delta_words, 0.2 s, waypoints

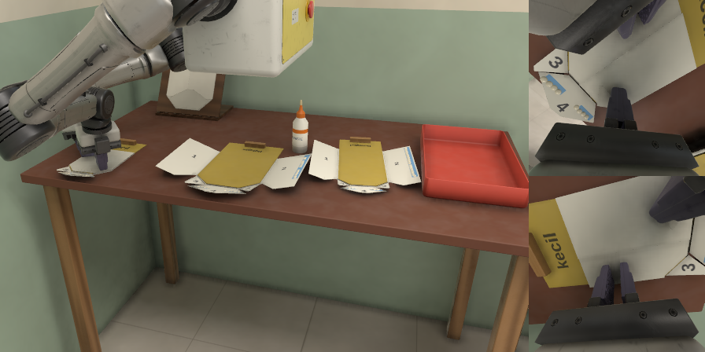R -480 497 1207, 19 98 -6, -27 0 -96, 14. L -421 495 1121, -10 98 18, 86 0 51, 0. Base. Camera 516, 0 43 90, 100 0 0

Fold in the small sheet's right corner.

R right 3 down 6 near 2 tipaway 0 close 1 L right 2 down 6 near 2 tipaway 1 tipleft 1 open 23 B500500500
